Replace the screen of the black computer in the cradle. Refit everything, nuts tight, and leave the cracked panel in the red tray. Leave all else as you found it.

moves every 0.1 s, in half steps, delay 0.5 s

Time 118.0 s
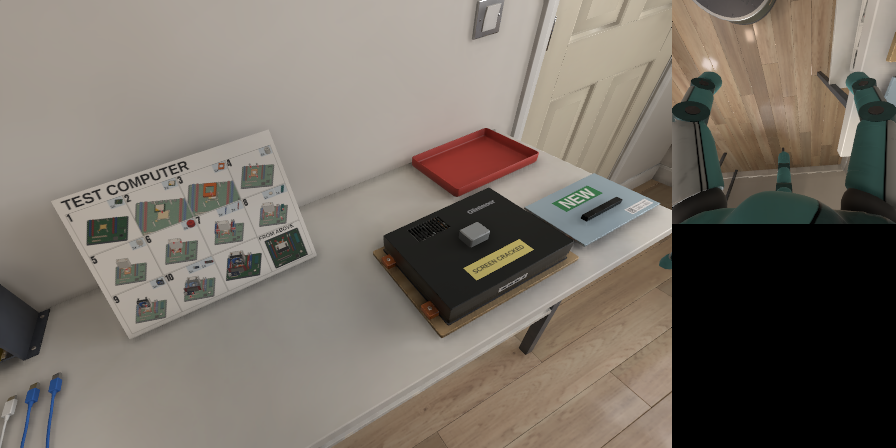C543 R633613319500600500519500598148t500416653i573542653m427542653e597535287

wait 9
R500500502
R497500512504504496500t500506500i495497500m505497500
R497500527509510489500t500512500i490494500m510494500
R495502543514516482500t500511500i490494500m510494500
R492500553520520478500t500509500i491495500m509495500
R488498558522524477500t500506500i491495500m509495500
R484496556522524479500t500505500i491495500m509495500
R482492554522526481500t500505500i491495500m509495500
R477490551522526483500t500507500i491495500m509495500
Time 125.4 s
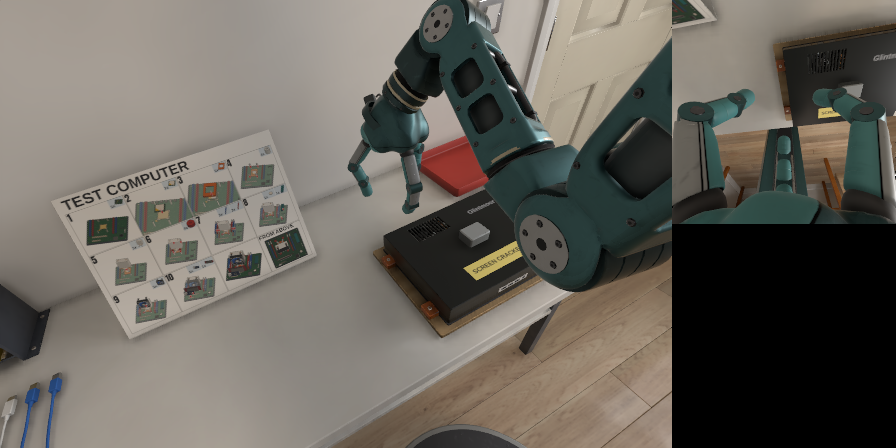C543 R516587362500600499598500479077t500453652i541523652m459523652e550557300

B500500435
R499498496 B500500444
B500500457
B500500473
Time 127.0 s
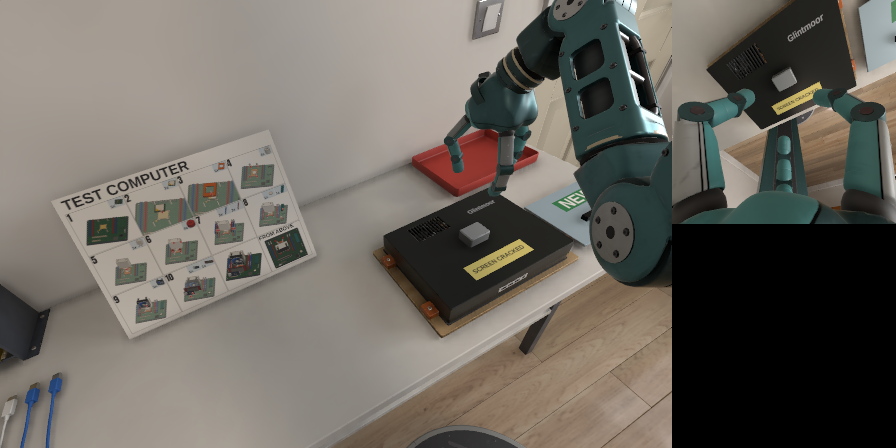C543 R556587368500600500583500445077t500453652i541523652m459523652e565557299

E580507
hold
hold
hold
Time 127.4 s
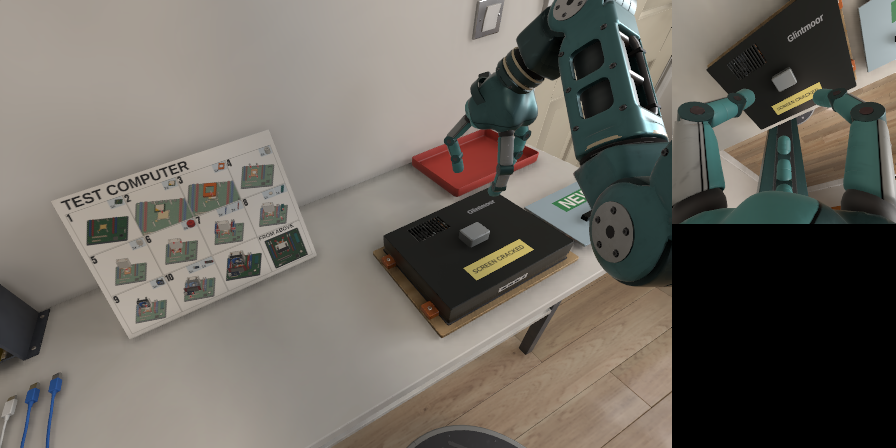C543 R556587368500600500583500445077t500453652i541523652m459523652e565557299

hold
hold
hold
hold
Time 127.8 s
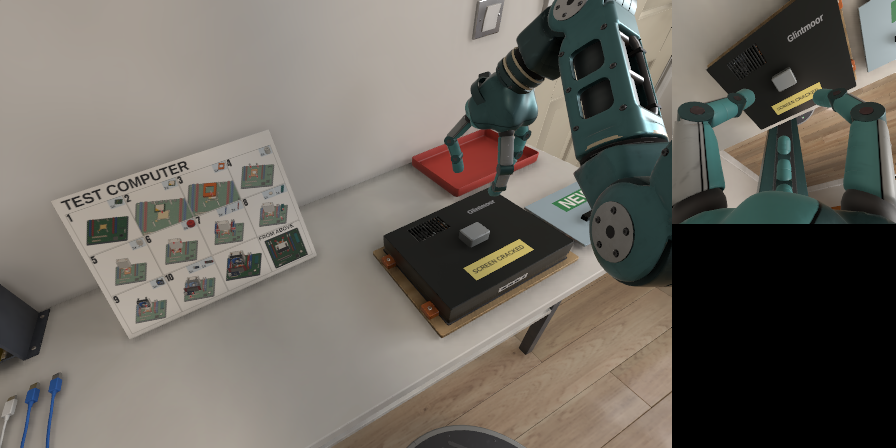C543 R556587368500600500583500445077t500453652i541523652m459523652e565557299

R500502500
R500512500e500512500
R500526500e500526500
R500540500e500538500
R500550500e499542496
R500550500e499544496
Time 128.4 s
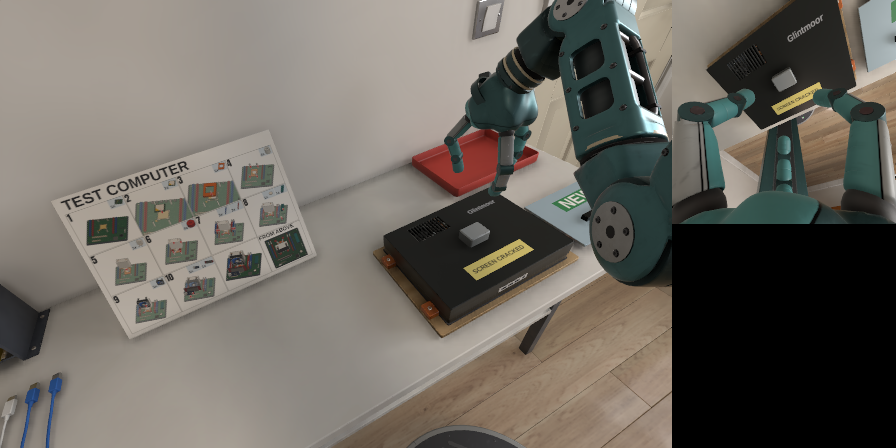C543 R556587368500600500583500445077t500453652i541523652m459523652e565557299

R500546500e500544498
R500542500e500544500
R500542500e500544500
R500540500e500542500
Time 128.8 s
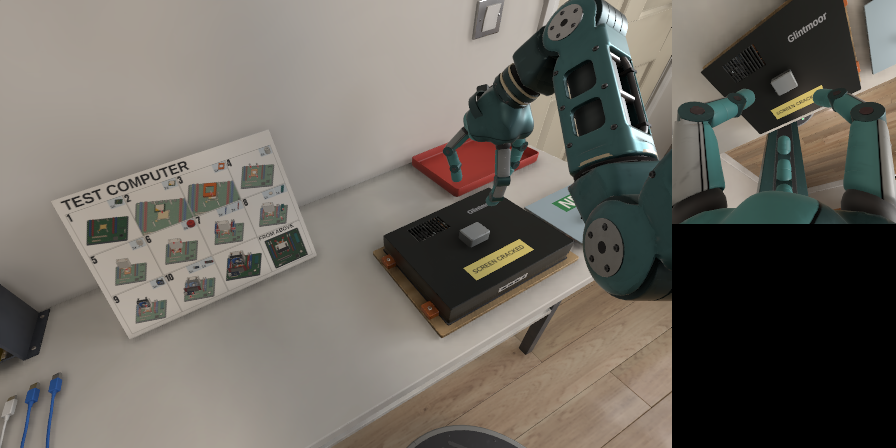C543 R556594368500600500583500445077t500453652i541523652m459523652e565562299

R500540500e500542500
R500540500e500542500
R500542500e500542500
R500536500e500542502
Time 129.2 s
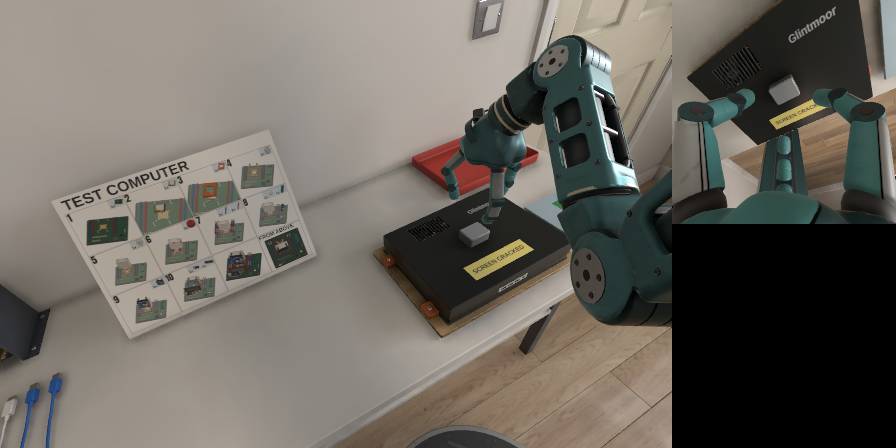C543 R556603368500600500583500445077t500453652i541523652m459523652e565571298

R500522500e501534506
hold
hold
hold
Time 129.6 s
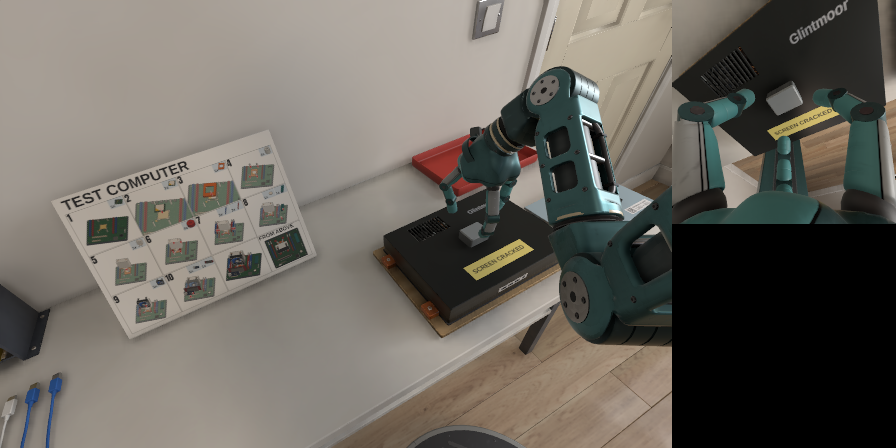C543 R556613368500600500583500445077t500453652i541523652m459523652e565580298

hold
hold
R502516498t500504500i496498500m504498500
R505528497t500505500
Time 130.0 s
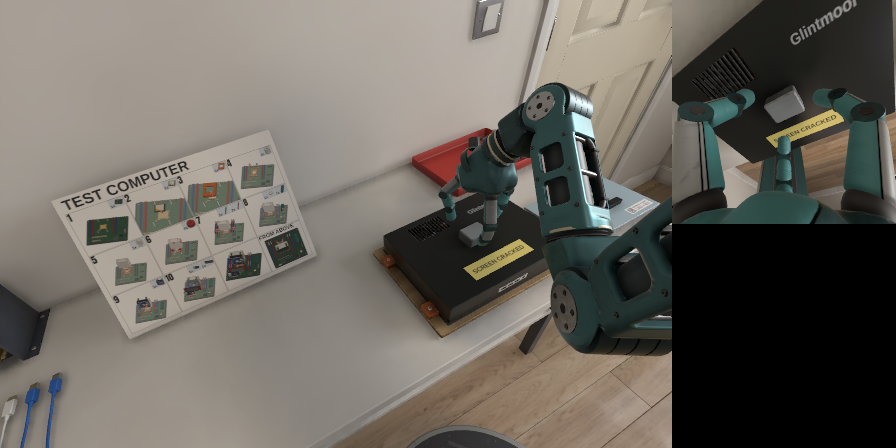C543 R556616368500600500583500445077t500453652i541523652m459523652e565587299

R505534497t500505500i496498500m504498500
R502530498t500505500i496498500m504498500
R500518500t500505500i496498500m504498500
R500506500t500505500i496497500m504497500
Rt500505500i496497500m504497500
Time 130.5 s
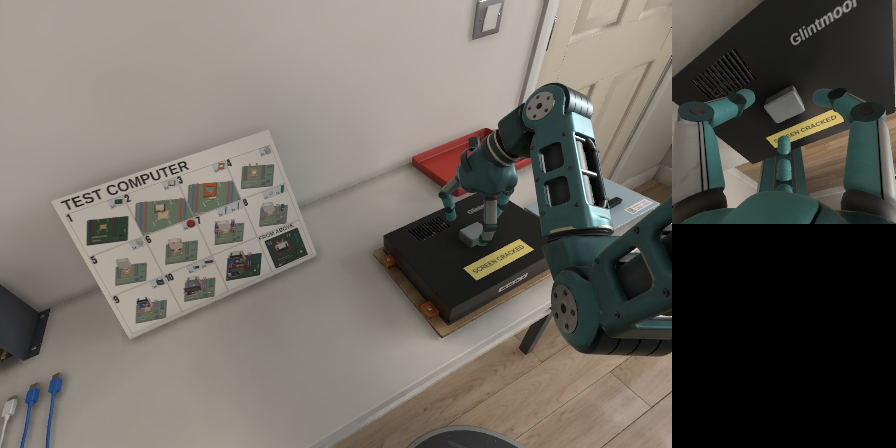C543 R556617368500600500583500445076t500454652i540523652m460523652e565587298

R500500500t500505500i496497500m504497500
Rt500505500i496497500m504497500
Rt500505500i496497500m504497500
Rt500505500i496497500m504497500
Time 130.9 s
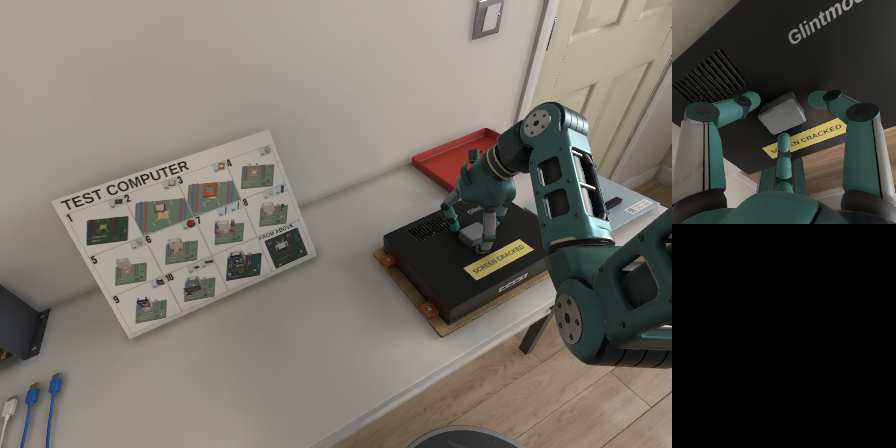C543 R557623368500600500583500445064t500460652i535520653m465520652e565587296

Rt500505500i496497500m504498500
Rt500502500i496497500m504498500
Rt500499500i496497500m504498500
Rt500501500i499500500m501500500
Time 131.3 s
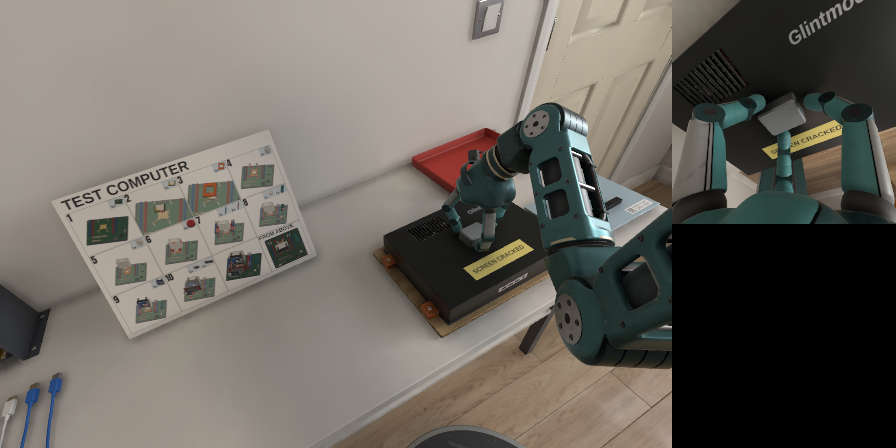C543 R556623368500600500583500445052t500467652i530517652m470517652e565587296

Rt500514495i485492493m515492493
Rt500526488i472484483m528484483
Rt500533482i463478473m537479474
Rt500531483i464479475
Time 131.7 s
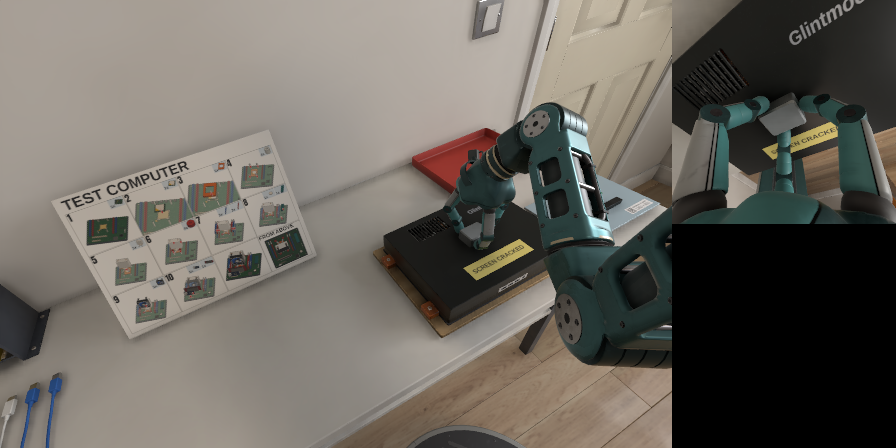C543 R556623368500600500583500445042t500471653i525515653m474515653e565587296

Ri465480476
Ri466480476m535479476
hold
hold
R498488498
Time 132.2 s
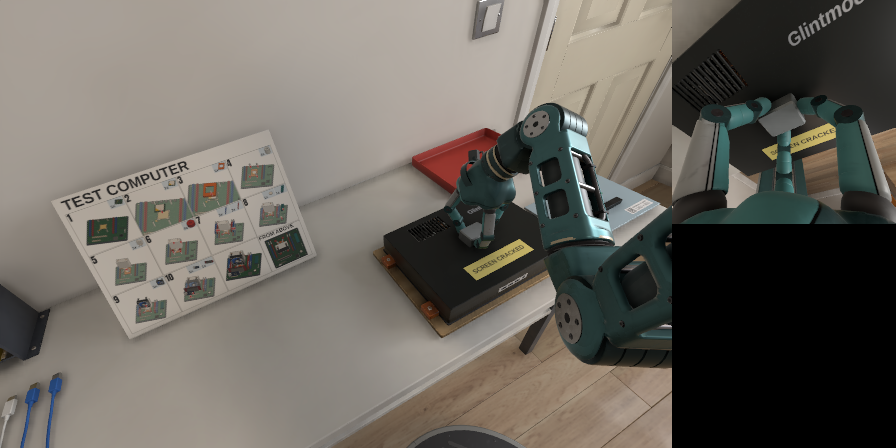C543 R557624368500600500583500445036t500474652i522513651m477513651e565587296

R498478498
R498464498
R498456498502500498500
R500456498
R500458500
R500474502
R500490502
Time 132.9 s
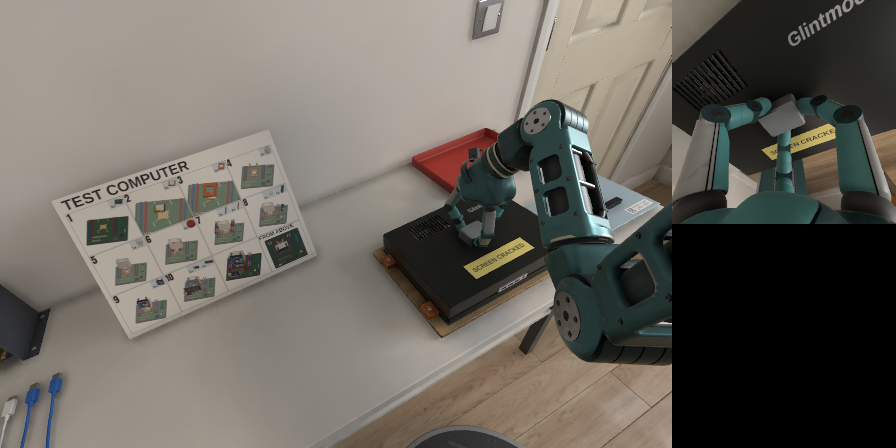C543 R557621368500600500583500445036t500474652i522513651m477513651e565587296

hold
hold
R484498519
R466498542
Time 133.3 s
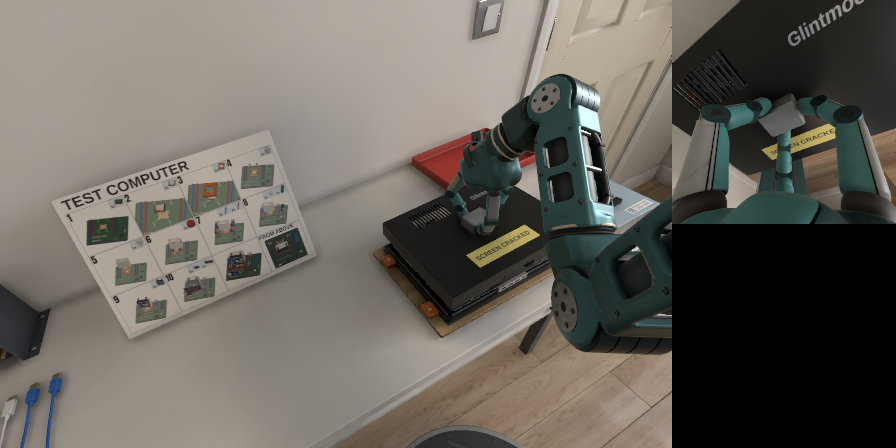C543 R556613368501600501583500445036t500474652i522513651m477513651e565586299

R447496564
R434496578500500502500
R426496586
R423496588
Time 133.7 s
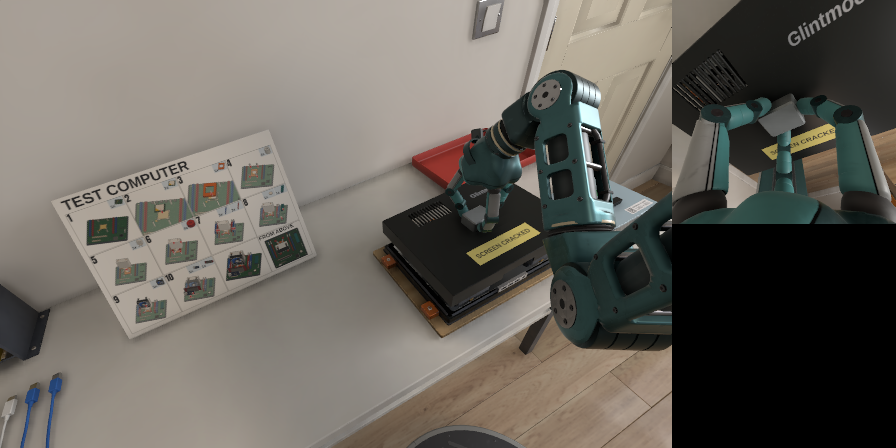C543 R556612368501600500583500445036t500474652i522513651m477513651e565586300

R425494588
R425494588
R425494588
R428498587
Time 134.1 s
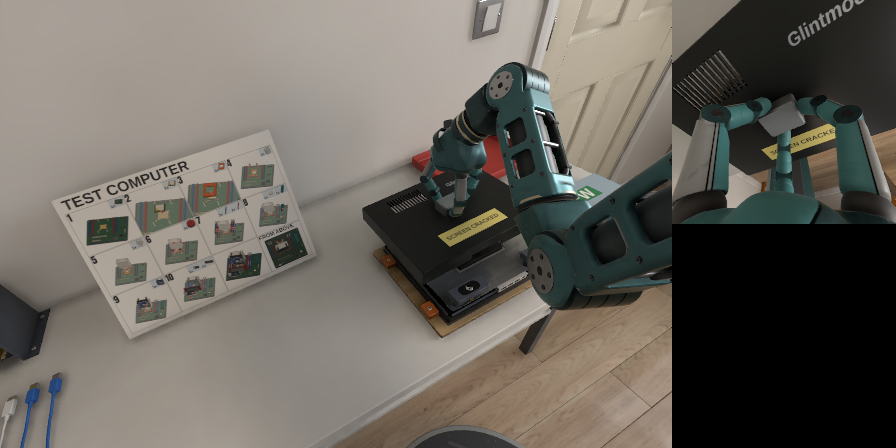C543 R544612382500600500583500445036t500474652i522513651m477513651e562583310

R435516580502500502500
R445538566
R467564538
R491580514
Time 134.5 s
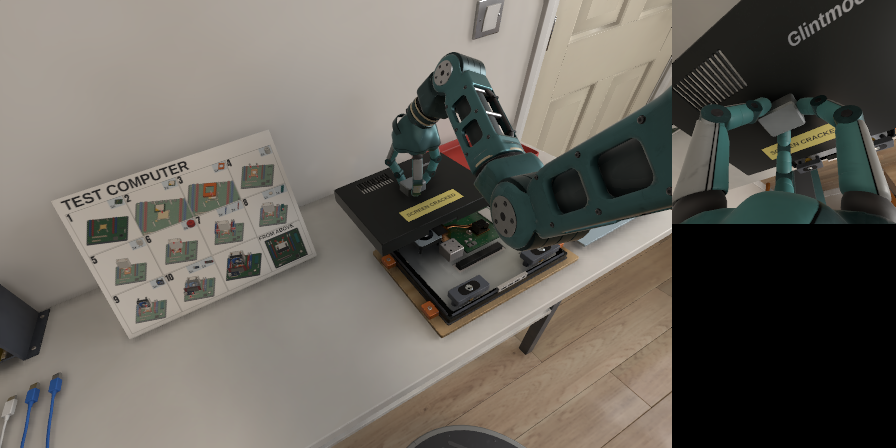C543 R529612400500600499583499445036t500474652i522513651m477513651e555574326

R502568500
R502540498
R502516500
hold
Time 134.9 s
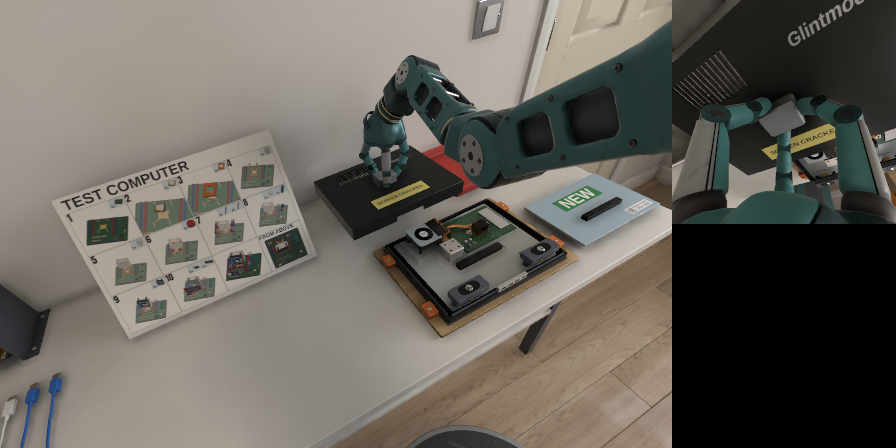C543 R516617416500600499583500445036t500474652i522513651m477513651e547560341

hold
hold
Rt500524489i473484483m528484483
Rt500508497i490494496m510494496
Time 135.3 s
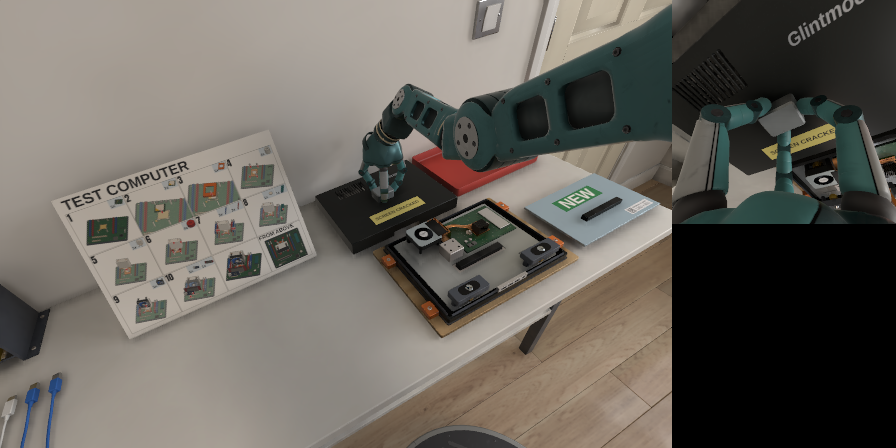C543 R515629416499600500583500445036t500474652i522513651m477513651e546555344

R500496500t500499500i500500501m500500501
Rt500499500i501500500m499500500
Rt500499500i501501500m499501500
Rt500499499i501501499m499501499
Rt500497499i503502499m498501499
Rm498501499
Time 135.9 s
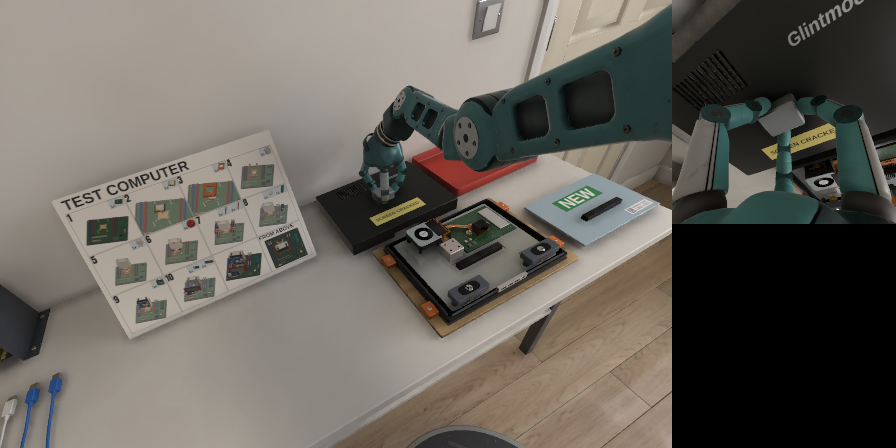C543 R515629416499600500583501445038t500473652i523513652m476514652e546555344

R500496498i502501500
R500476498t500499501i502501501m498501501
R505456495t500499501i502501501
R529450480t500498501i502501501
R556458459m499501500
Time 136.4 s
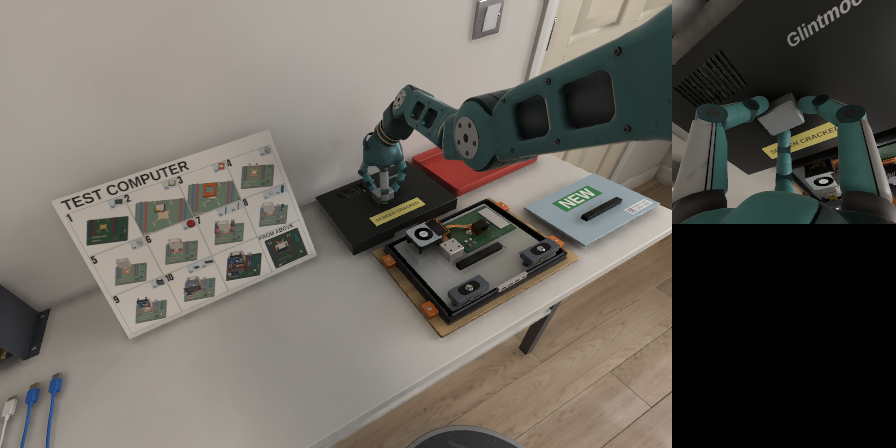C543 R515629416499600500583501445042t500470652i524514652m474515652e546555344

R576478441i502501500
R586492433
R594502428498500498500
R594504428
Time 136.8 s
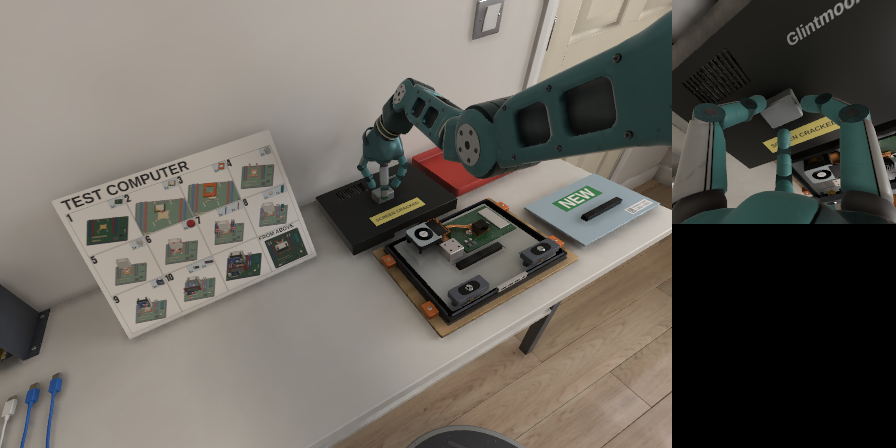C543 R515626416499600500583501445048t500467652i527516652m472516652e547558343

R593504430
R593504430
R593504430
R588506433
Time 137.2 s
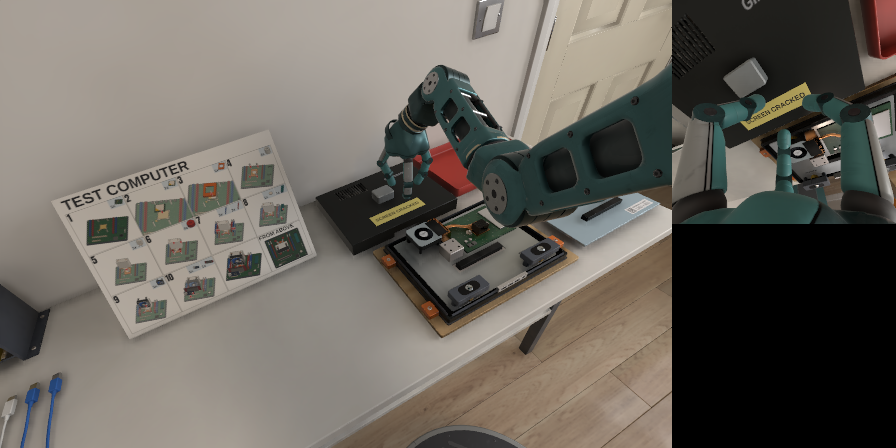C543 R530618405499600501583501445052t500466652i529517652m470517652e555571331

R566516451
R539528472
R515524489
R503512497
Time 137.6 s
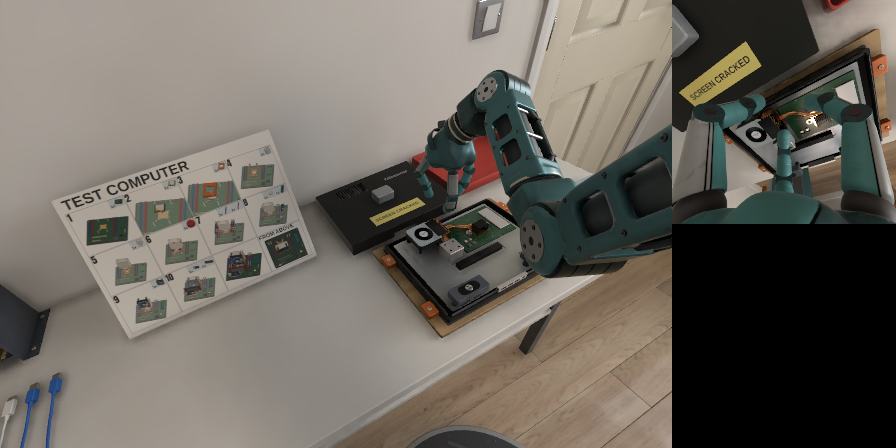C543 R549619391500600501583501445052t500466652i530517652m470517652e563580317

hold
R500500500
hold
hold
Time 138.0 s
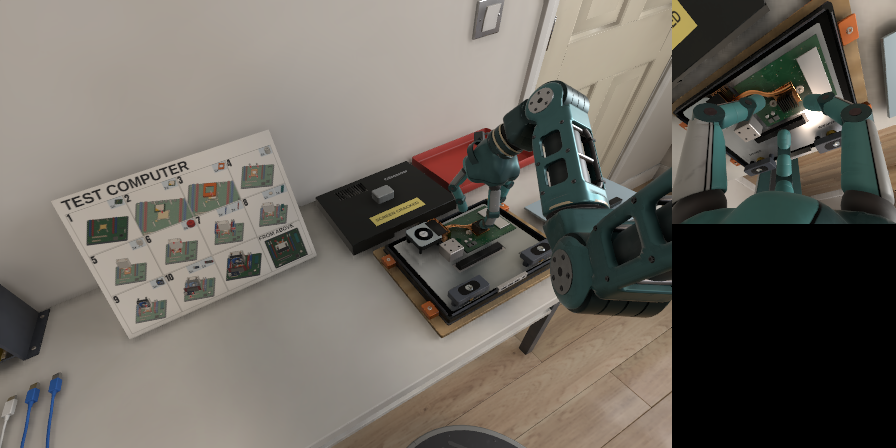C543 R563622380500600501583501445052t500466652i530517652m470517652e568584308

hold
R502512502t500505500i496498500m504498500
R502524502500502500500
R502528502t500505500m504498500
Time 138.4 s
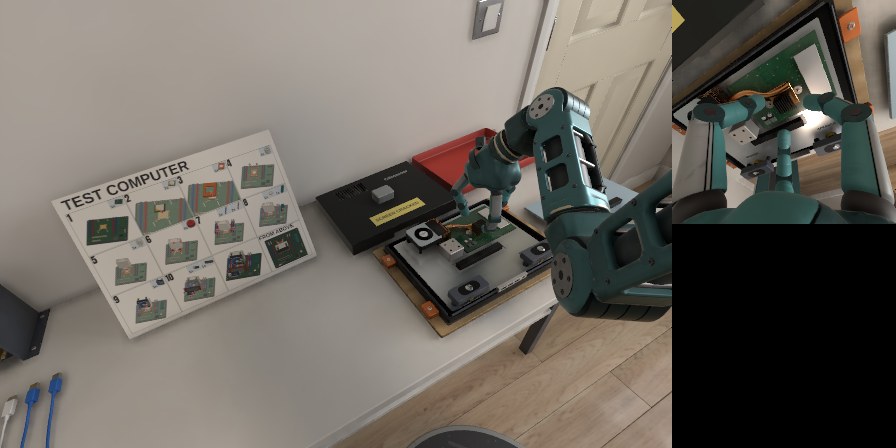C543 R563623380500600500583500445052t500466652i530517652m470517652e568584307

R500524500t500505500i496498500m504498500
R500514500t500505500i496498500m504498500
Rt500505500i496498500m504498500
Rt500505500i496498500m504498500
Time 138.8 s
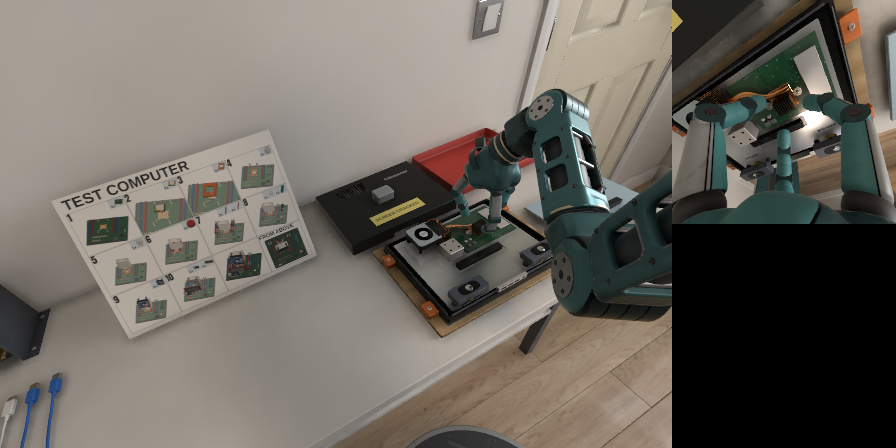C543 R564625380500600500583500445048t500468652i528516652m472516652e568584307

Rt500505500i496498500m504498500
Rt500505500i501500500m504498500
Rt500505500m504498500
Rt500499500m504498500
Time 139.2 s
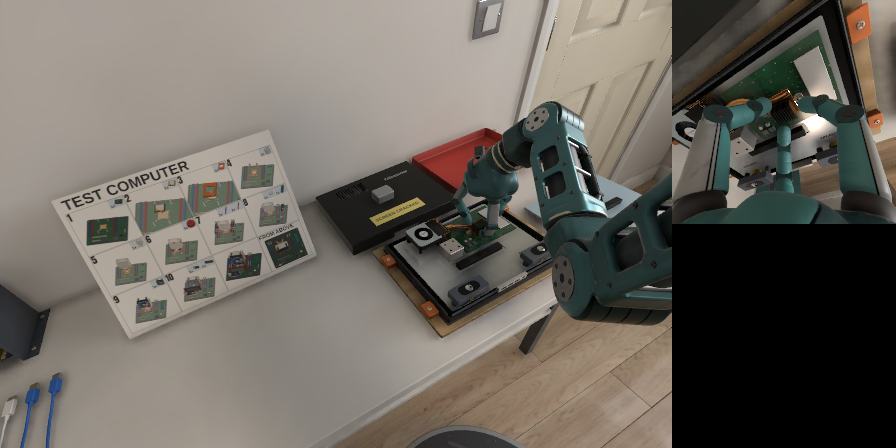C543 R564629380500600500583500444037t500475652i524514652m476514652e568584306

Rt500505497i493496497m506496497
Rt500515492i480488490m518490489
Rt500520490i476486487m523487486
Rt500516493i485492493m518489490
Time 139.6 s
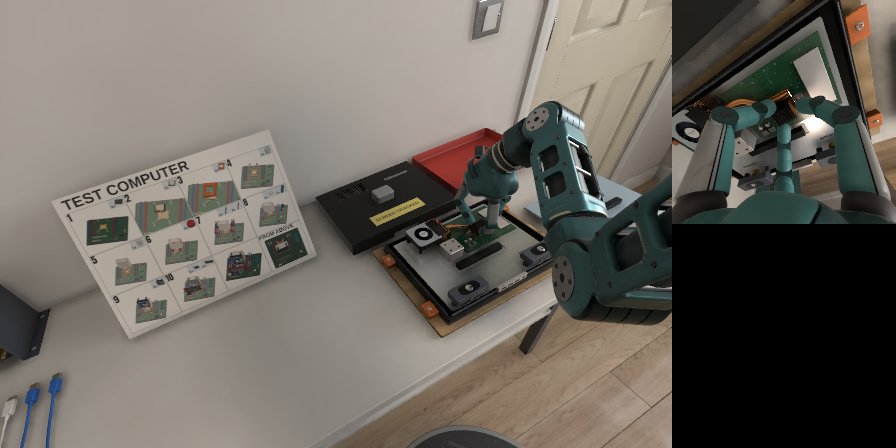C543 R564629380500600500583500444029t500481653i522513652m481511652e568584306

Rt500518491i484491491m521488487
hold
Rm521487487
Rm521487487
hold
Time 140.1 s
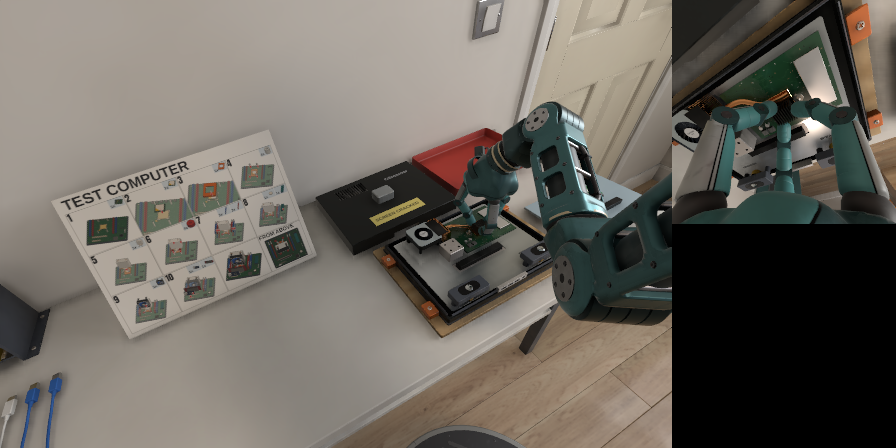C543 R564629380500600500583500444021t500482652i516509650m483510651e568584306

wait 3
R500496500i484490491m521487487
Rm520486487
Rm520486487
Rm520486487
Rm520486487
R498494500m520486487
R498486500m520486487
R500478500t500519490i483489489m522485486
R500478500t500518491i484490491m520486487
R500476500i484490491m520486487
R500472500t500520490i482489489m523484485
R500478498t500523487i479487486m526482481
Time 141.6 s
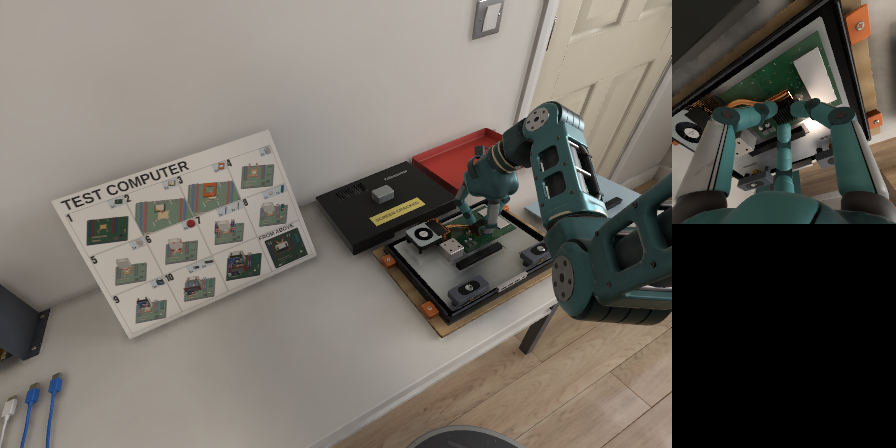C543 R564629380500600500583500444021t500482652i516509650m483510651e568584306

R500488498t500525486i476485484m528481479
Ri476485484m528480479
Ri477486484m528480479
Ri477486484m528480479
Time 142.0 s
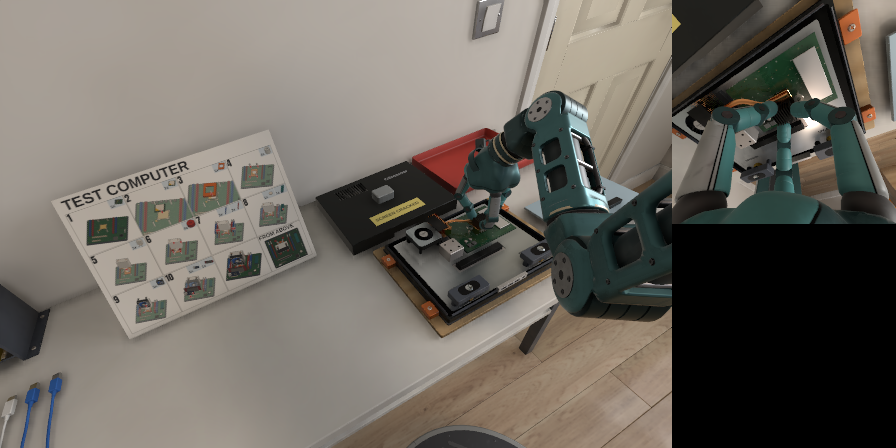C543 R564624380500600500583500444021t500482652i515509649m483510651e568584307

Ri477486484m528480479
Ri477486484m528480479
R500500500i477486484m527480479
Ri477486484m527480479
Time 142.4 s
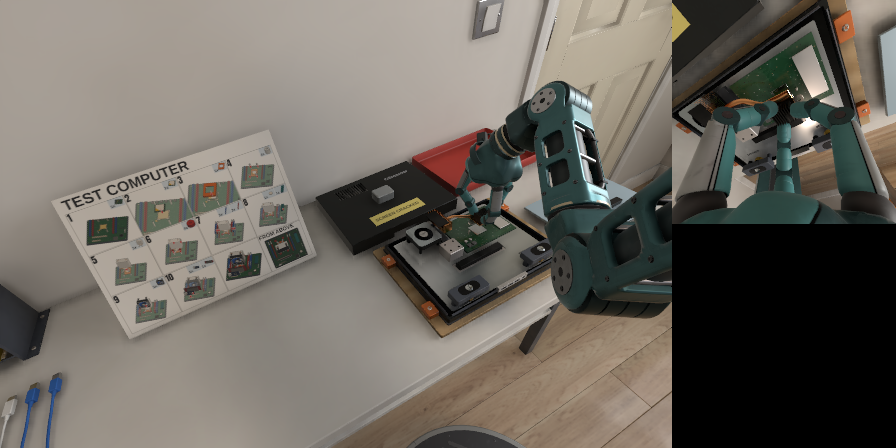C543 R564621380500600500583500444020t500482652i515508649m483510651e568584308

Ri477486484m527480479
R500500500t499525485i477486484m527479479
Rt499525485i477486484m527479479
R498496500i477486485m527479479
R491480496i477486485m527479479
R475466492500498500500i477486485m527479479
R440472483500494502500i478486485m527479479
R408488472500492502500i478486485m527479479
R393498464500492502500i478486485m527479479
R391500464500492502500t499525485i478486485m527479478
R391500466500492502500t499525485i478486485m527479478
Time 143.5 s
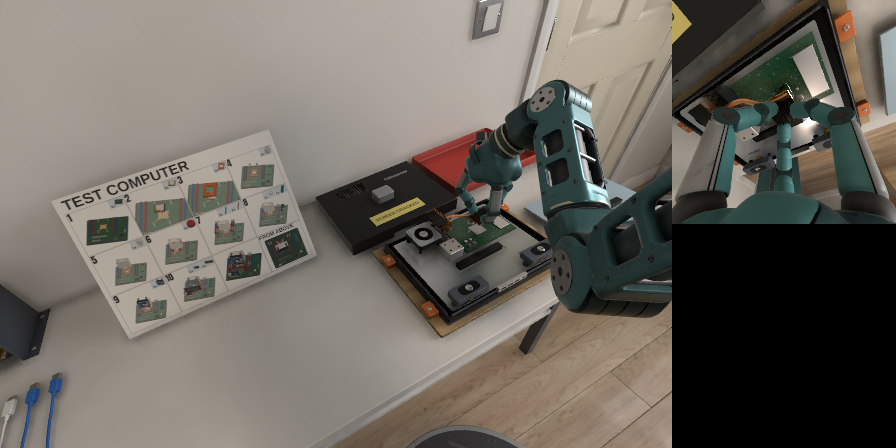C543 R563620380500600500583500444020t500483652i515509649m483510651e568584308

R391500466500492502500t499525485i478486485m527478478
R393502466499492504500t499525485i478486485m527478479
R393502466499492504500t499525485i478486485m527478479
R391502466500490502500t499525485i478486486m527478479
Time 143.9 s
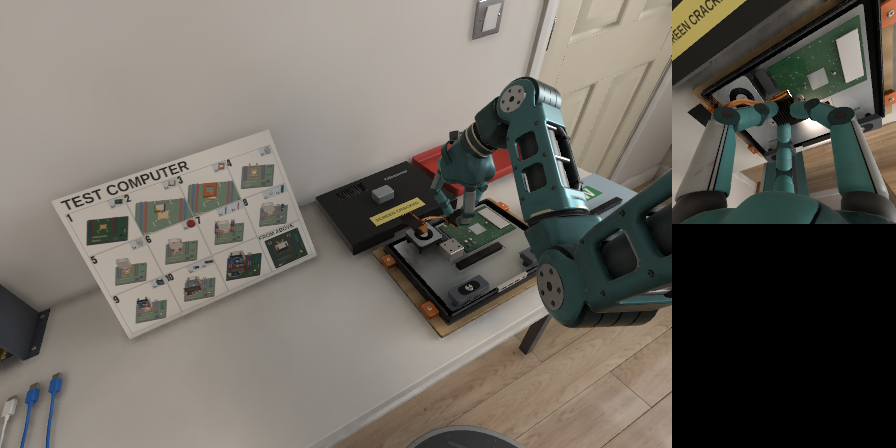C543 R546616375500600500586500448020t500483652i515509649m483510651e563585305

R391500466500490502500t499525485i478486486m527478479
R391500466499492504500t499525485i478486486m527478479
R393500466499492504500t499525485i478486486m527478479
R393500466499492504500t499526485i479486486m527478479
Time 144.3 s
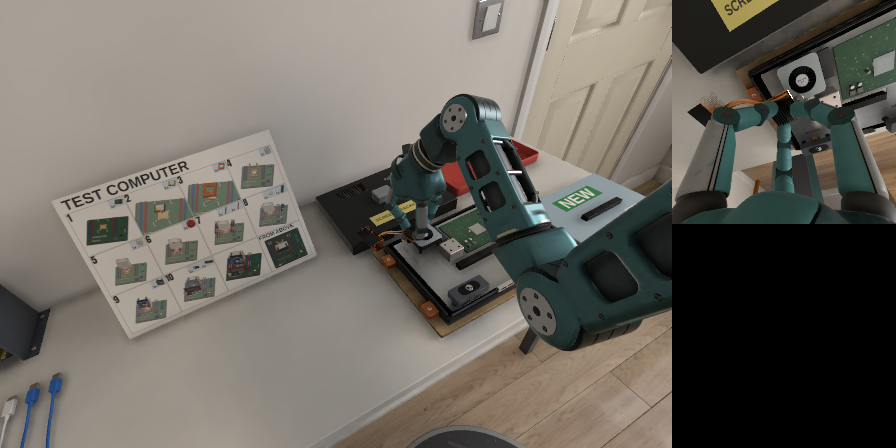C543 R523617367499600500588501453020t500482652i515509649m483510651e556586301

R391498466499492504500t499526485i479486486m527478479
R391500466500492502500t499526485i479486486m527478479
R395504467500492502500t499526485i479486486m527478478
R410526472499492504500t499526485i479486486m527478478
